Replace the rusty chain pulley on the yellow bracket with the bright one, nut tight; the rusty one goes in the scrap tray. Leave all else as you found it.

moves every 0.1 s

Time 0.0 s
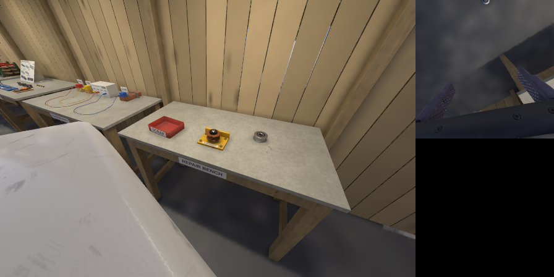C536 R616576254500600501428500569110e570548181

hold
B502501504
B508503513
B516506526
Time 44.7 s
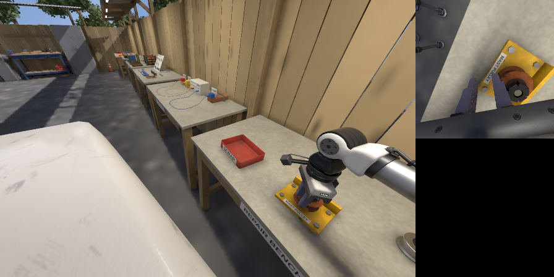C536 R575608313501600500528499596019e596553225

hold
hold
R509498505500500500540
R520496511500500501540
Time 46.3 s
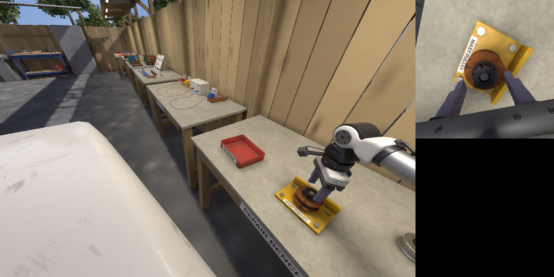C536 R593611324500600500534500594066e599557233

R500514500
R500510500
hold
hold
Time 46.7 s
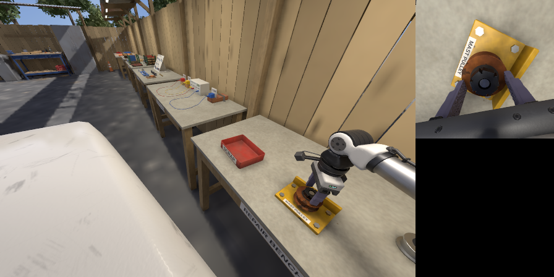C536 R593615324500600500536500593066e599559233

R500500500500500500460
R500500500500500500460
R500500500500500500460
hold
R500500500500500500460
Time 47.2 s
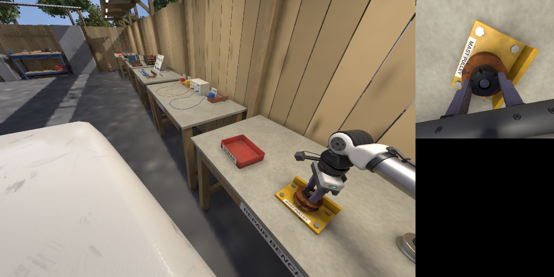C536 R593615324500600500536500593045e599559233

R500500500500500500460
R500500500500500500490
R500500500500500500490
R500500500500500500490
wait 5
R500499500500496500500e499497500
R500498500500491500500
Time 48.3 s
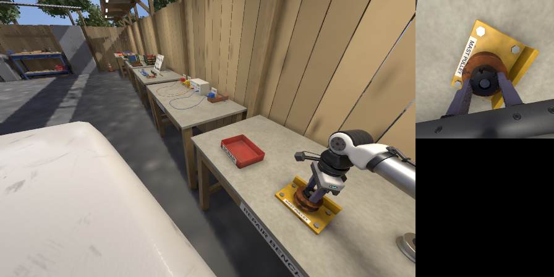C536 R593615324500600500532500595044e599559233

R500498500500490500500
R500497500500491500500
R500497500500492500500
hold
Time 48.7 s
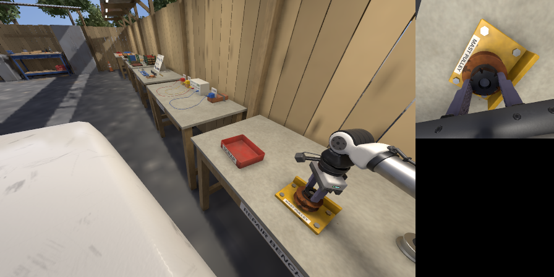C536 R593614324500600500523500597044e599559233

R500499500500498500500
hold
R500499500
R500492500
R499485499
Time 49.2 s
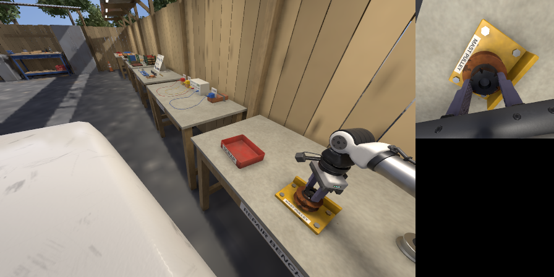C536 R593613324500600500522500597044e599559233

R493481496500499500500
R486481492500498500500
R474488485500497500500e495490487
R463497479500497500500e495492483
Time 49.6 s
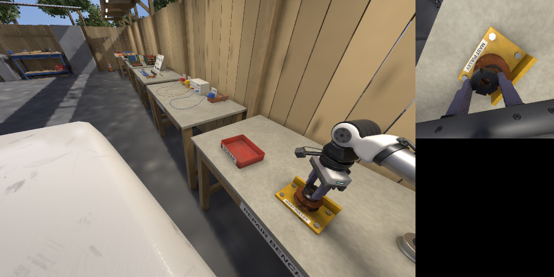C536 R587606320501600500520499598044e598555230

R458505476500498500500e496497482
R459512477500498501500e497501485
R468525482500497501500e500507490
R477537488500497501500
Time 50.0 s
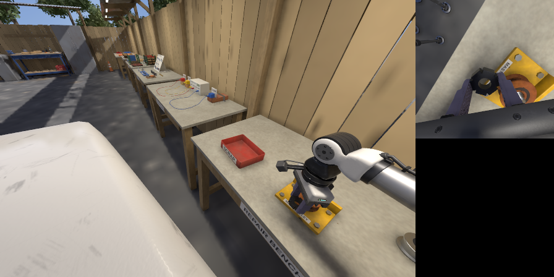C536 R571612311501600501516499599044e597555224

R488544494500497500500
R495545498500498500500
R499536499500498500500
R500525500e503510501
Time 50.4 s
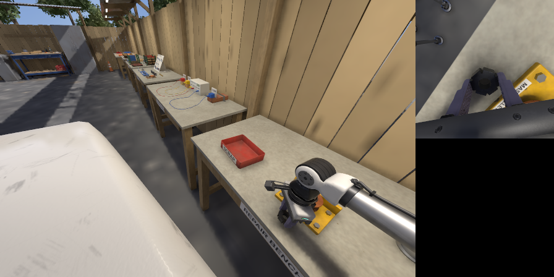C536 R568630309500600500513500599044e599564224

R500515500500499500500e501504502
R500509500
R500504500
hold
hold
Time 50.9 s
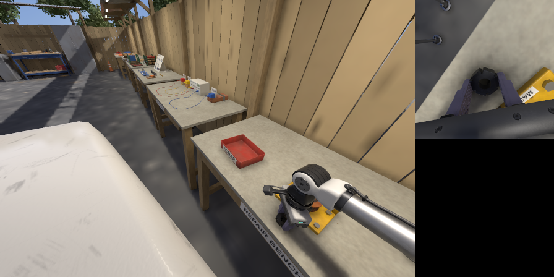C536 R568634309500600500512500599044e600565225

R500502500500500500518
hold
hold
hold
hold
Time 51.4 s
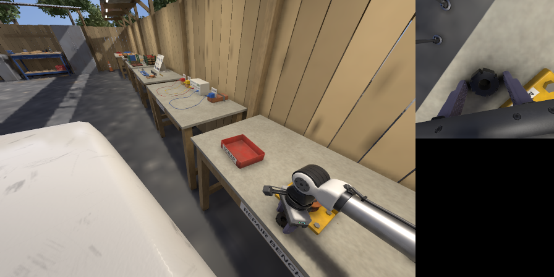C536 R568635309500600500512500599062e600565225

hold
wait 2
R500488500
R500475500500499500540
R501462500500498500540
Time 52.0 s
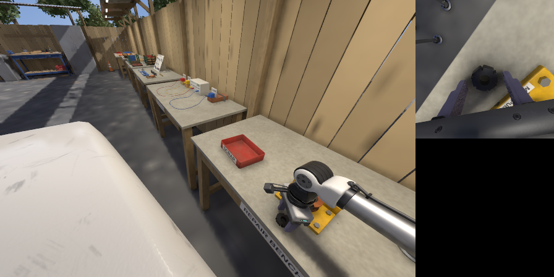C536 R568630309501600500511500599062e599563224

R502455501500498500540
R510455505500498500540e494480499
R519460511500497500540
R530473517500497500500
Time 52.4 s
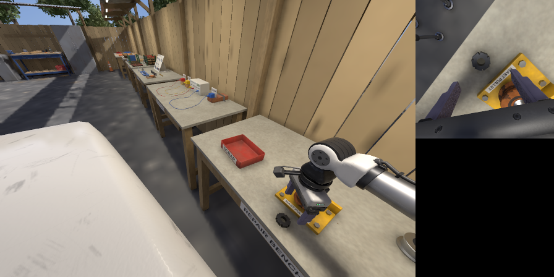C536 R572611312501600501507499600095e597556224

R538486522500497500500
R542497524499497500500e505505518
R540505522499497500500e504504518
R530518516500498500500
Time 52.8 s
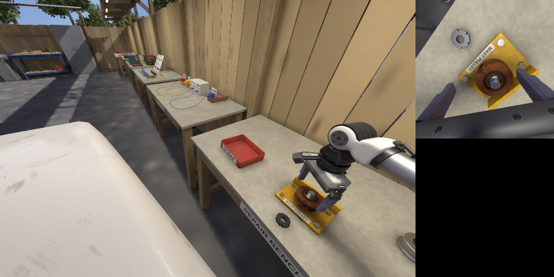C536 R588608321500600500503500600106e598557231

R518530510501498500500
R509535505
R502533502500499499500
R499525500
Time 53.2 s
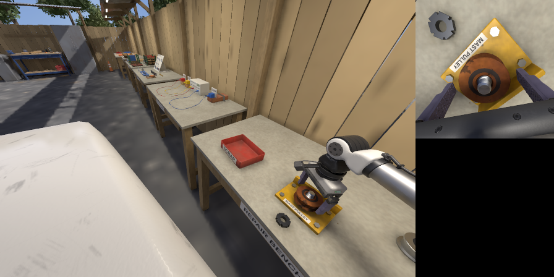C536 R593621324500600500501500600106e601565233

R499516500
R500507500e500500499
R500502500
hold
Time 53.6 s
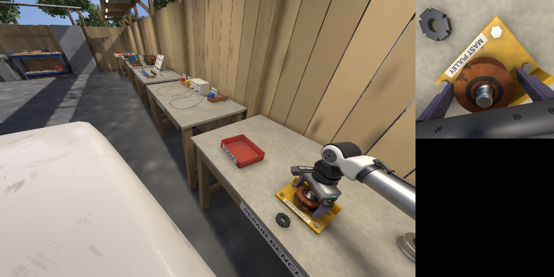C536 R593626324501600500501500600106e601566233

R500500500500500500460
R500500500500500500460
R500500500500500500460
R500500500500500500460
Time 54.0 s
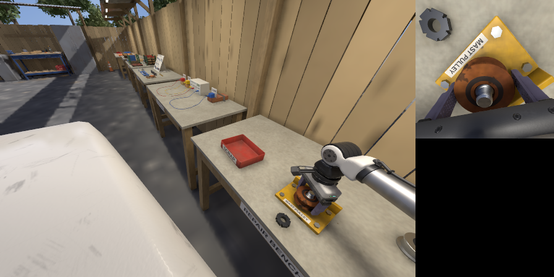C536 R593626324501600500501500600089e601566233

R500500500500500500460
R500500500500500500490
R500500500500500500490
R500500500500500500490
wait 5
R500492500
R500483500
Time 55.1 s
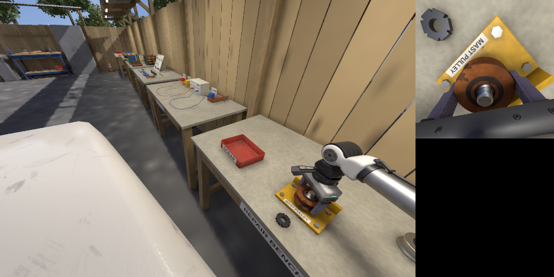C536 R593624323500600500501500600084e601566233

R500467501
R500453501e495478501
R497449505e495477506
R492456512e495478514
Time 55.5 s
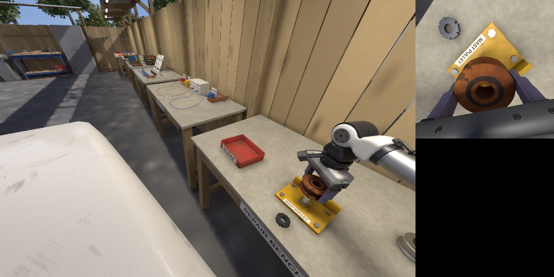C536 R592607325500600500501500600084e599559234

R485475526e497485527
R478491538e498492539
R473501544e497496546
R472504546e495499548
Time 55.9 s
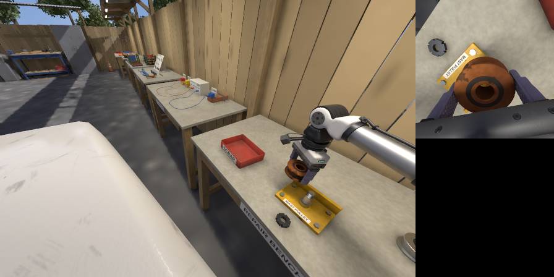C536 R583605341500600500501500600084e598555249

R472505546e493502548
R472505547e490503549
R472505547e487504548
R472505546e483502548
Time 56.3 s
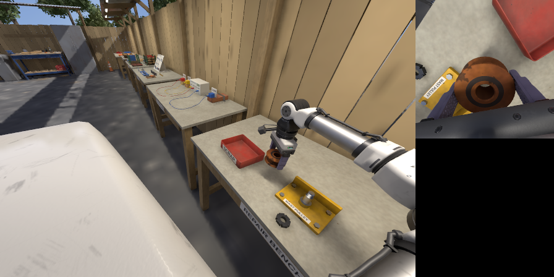C536 R571608361500600500501500600084e594556271

R472505546e480504548
R472505547e477505547
R472505547e474507547
R472505546e471507544
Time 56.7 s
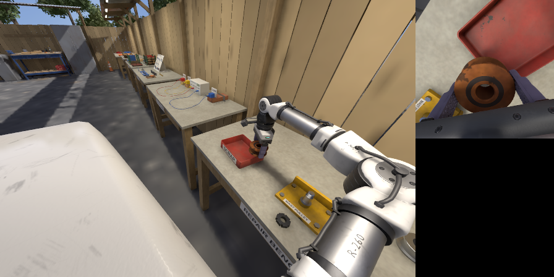C536 R559612381500600500501500600084e584559291

R472505546e467508543
R473504544e464509542
R478503537e467507534
R485502527e474505524
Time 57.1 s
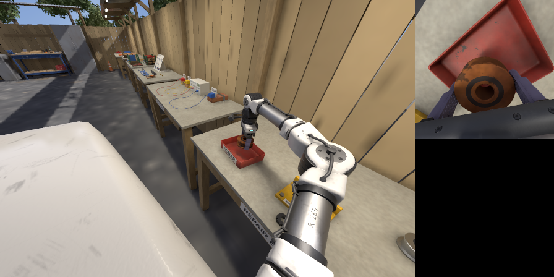C536 R548615398500600500501500600084e570563309

R493498514e486502512
Re496500503
R501496499
hold
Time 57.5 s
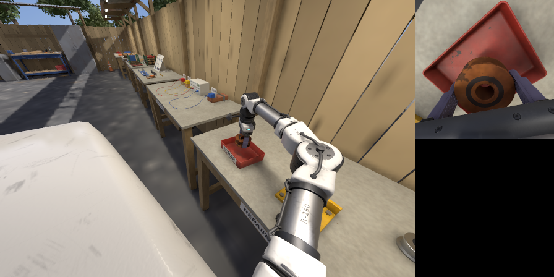C536 R547616400500600500501500600084e566564312

hold
hold
hold
R501495499
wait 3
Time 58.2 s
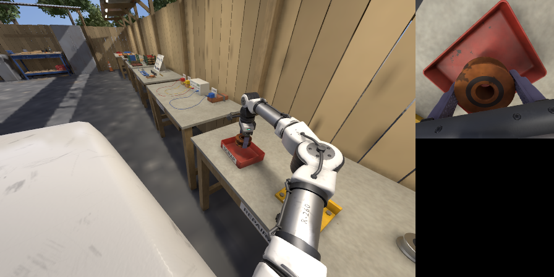C536 R547615400500600500501500600084e566564312

R499507500
R499518500
R500528499e504513500
R501529499e504513500
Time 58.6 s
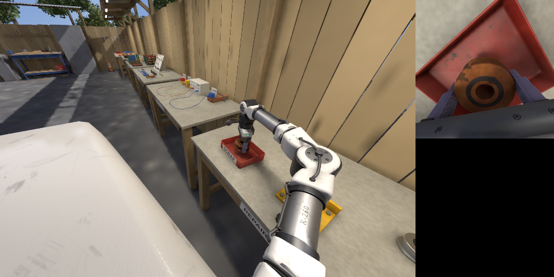C536 R547625400500600500501500600084e567568312

R500523499e503511499
R499514500e501507500
R499507499e500505502
R499504500e500502500
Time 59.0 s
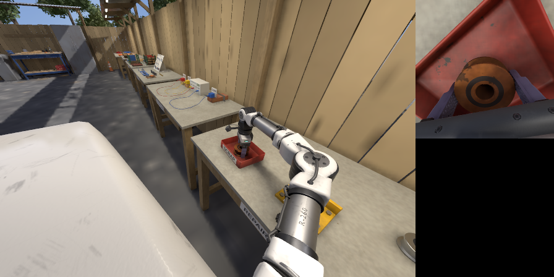C536 R547633400500600500501500600084e568572312

R500501500
R500499499
hold
hold
R500502499500500500514
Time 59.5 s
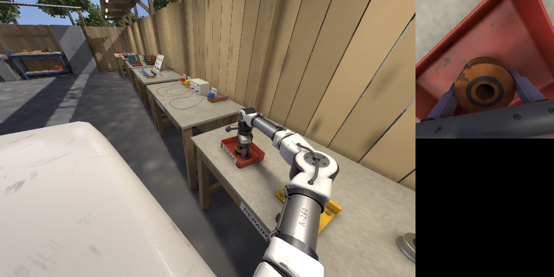C536 R547633401500600501501499600084e568572312

hold
hold
hold
hold
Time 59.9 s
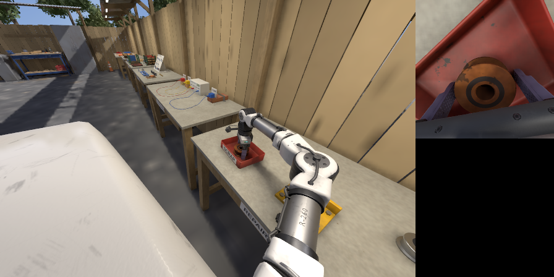C536 R547633401500600501501499600098e569573312

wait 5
R500501501
hold
hold
hold
hold
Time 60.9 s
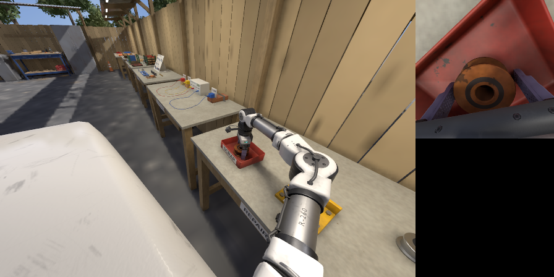C536 R547634401500600501501499600098e568573312

R500487500
R500474500500500500510
R501462499e497479499
R504459495
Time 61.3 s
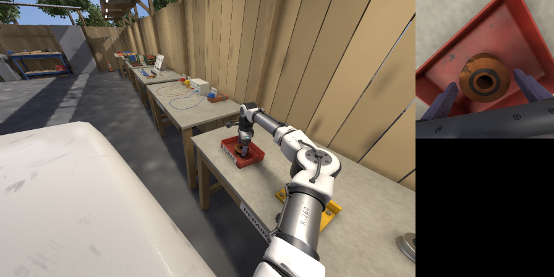C536 R547624401500600501501499600098e568568312

R514466486
R525479475
R533489468e529489469
R536493464e530490465
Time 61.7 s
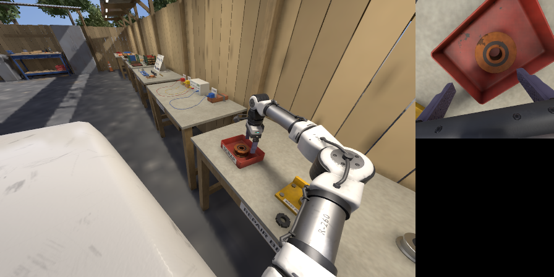C536 R556614391500600501501499600108e576562303

R537494463e529493462
R537494462e527495462
R537494462e524496462
R537494463e521496462
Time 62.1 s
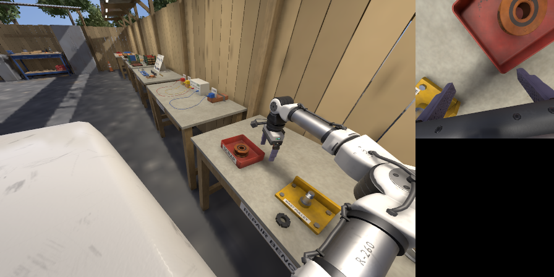C536 R572611375500600501501499600108e588559286

R537495463e518496462
R537494463e515496462
R537494462e513497462
R538494462e511497464
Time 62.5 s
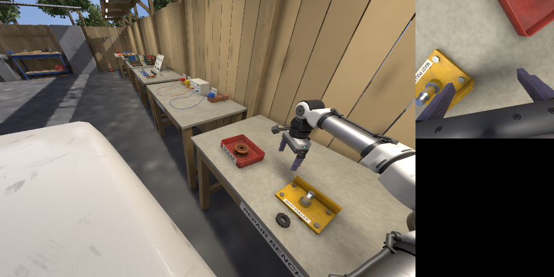C536 R588609359500600501501499600108e595557269

R537495462
R537495463
R537498463e506501466
R537500463e504500467
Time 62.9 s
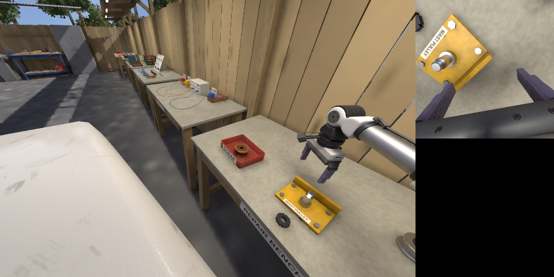C536 R604607343500600501501499600108e599558253

R537502462e503501468
R537504462
R537506463
R537507463
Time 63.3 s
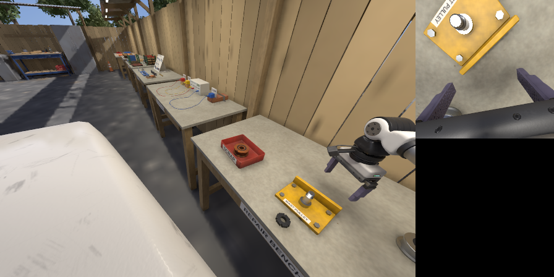C536 R620608327501600501501499600108e600560239

R537508463e500505476
R537509463e499504478
R537508463e499505480
R537509463e499507481
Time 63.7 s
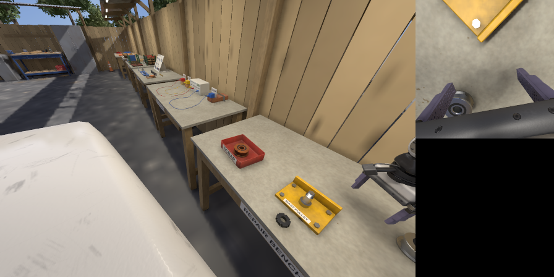C536 R637612311501600501501499600108e600563228

R537509463e499507484
R537509463e499507486
R536508463e499506488
R535507465499500500500e499506492
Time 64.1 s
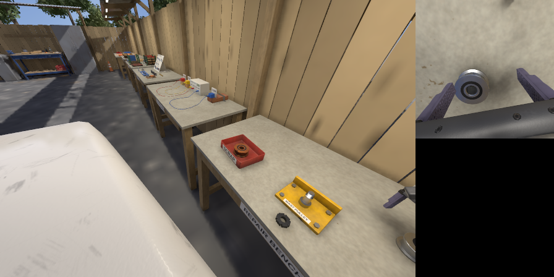C536 R652616295501600501501499600108e599566222

R529507471e500506496
R521506479e500503498
R511503489e500502499
hold
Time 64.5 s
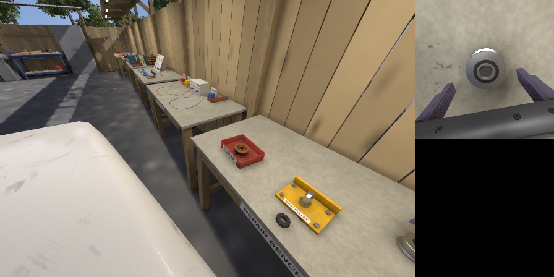C536 R662618286500600500501500600108e599567221

hold
hold
hold
R499511502
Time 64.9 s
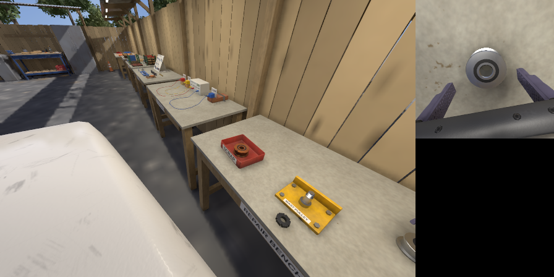C536 R662618286501600500501500600108e599568221

R498524504
R498532503501500501500
R499533501e501515497
R499525500
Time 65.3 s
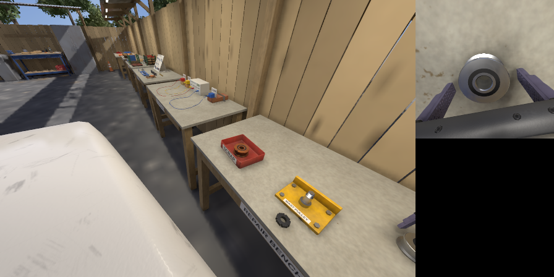C536 R661630287500600501501499600108e600574220

R500515500
R500507500
R500503500
hold
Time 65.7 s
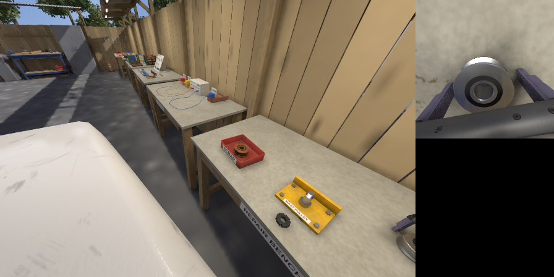C536 R661634287500600501501499600108e600576220

R500500500500500500460
R500500500500500500460
R500500500500500500460
hold
R500500500500500500460
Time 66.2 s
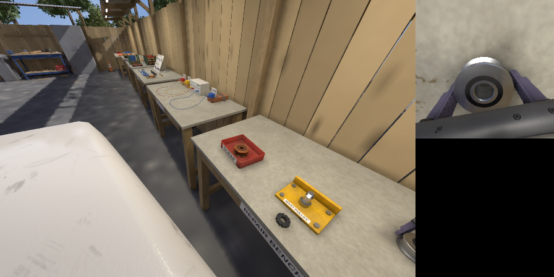C536 R661634287500600501501499600083e600576220

R500499500500500500490
R500499500500500500490
R500499500500500500490
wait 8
R500490500
R500479500
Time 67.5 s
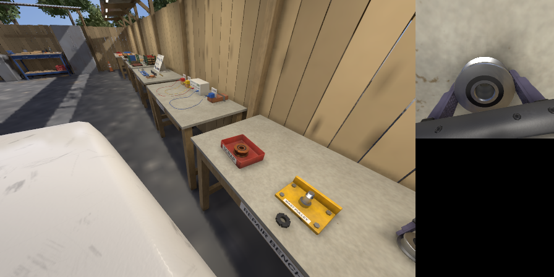C536 R661633287500600500501500600083e599575220

R500463500
R498449501e497475503
R491445505e496471503
R481451510e496474502
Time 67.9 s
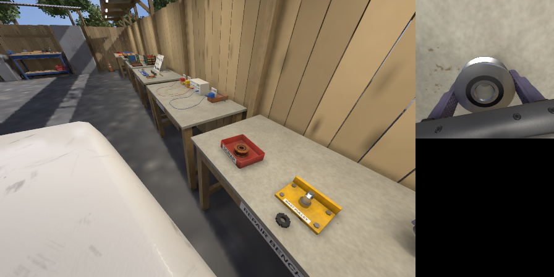C536 R658613288500600501501499600083e599567221

R469466517e495480498
R461479521e496487496
R456490523e497492496
R454495525e498494498
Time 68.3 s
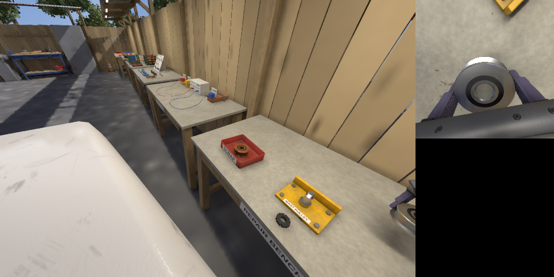C536 R642607297500600500501500600083e597561219

R453498525500500500500e499495501
R454498525e500495505
R454498525e500495507
R454498526e501495510
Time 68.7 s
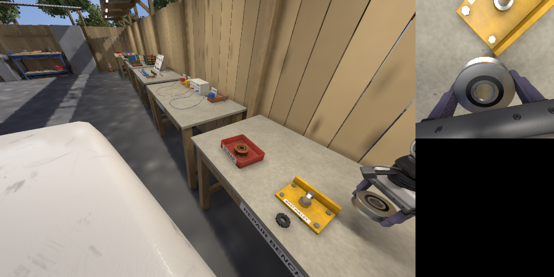C536 R622607308500600500501500600083e597559221

R454498525e501494513
R454498525e501492515
R454498525e502494519
R457498524e502494520
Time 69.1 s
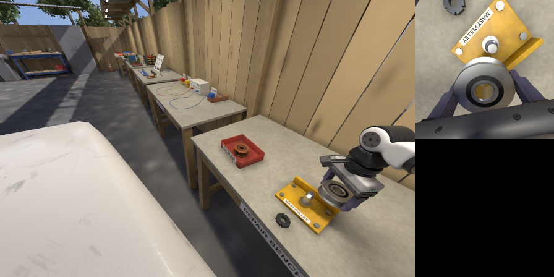C536 R602608319500600500501500600083e598557227

R464498519e501495517
R474497513e500495513
R486496507e500498507
Re500499502
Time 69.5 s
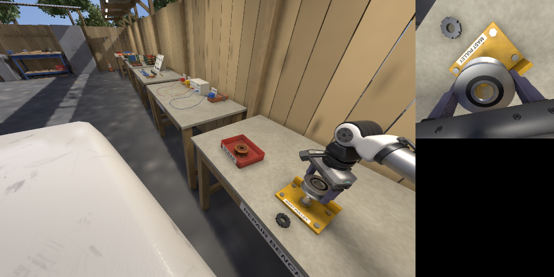C536 R593608323500600500501500600083e598555233

hold
hold
R500502500500500499500
R500508500
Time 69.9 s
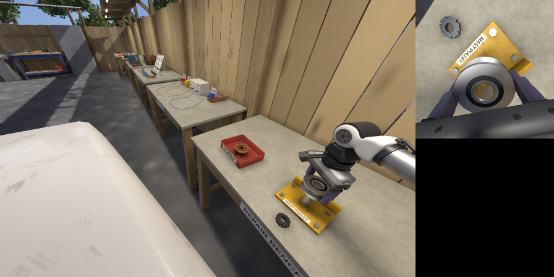C536 R593610324500600500501500600083e598556233

R500512500
R500514500
R499516500e502507499
R499518499e502508499
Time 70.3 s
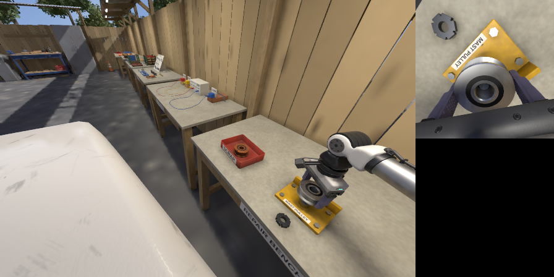C536 R593618324500600500501500600083e599559233

R500518499e502508500
R500518500e502508500
R499512500e501504500
R499507500e501503500
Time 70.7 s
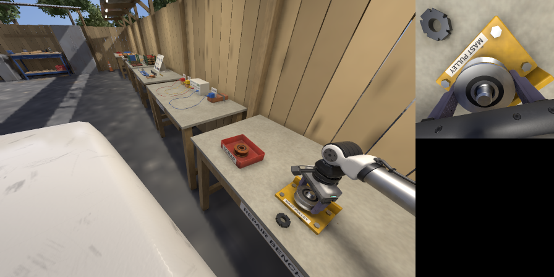C536 R593626324500600500501500600083e600563233

Re500500500
hold
R500499500
hold
R500502500500500500519
